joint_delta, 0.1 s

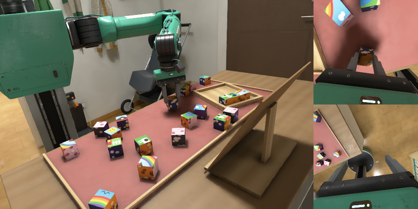R joints 115 45 -89 107 -67 102 -115, 515 -199 330, 0 0 -100, 0 -100 0, 110. L joints 99 89 -109 125 84 -82 22, 404 450 60, 0 1 -100, -25 -97 -1, 39. Torso joints 587. Base. Camera 1077 73 385, -83 38 -41, 46 88 -11

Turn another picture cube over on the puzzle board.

L521511533509526460495496 B500500500
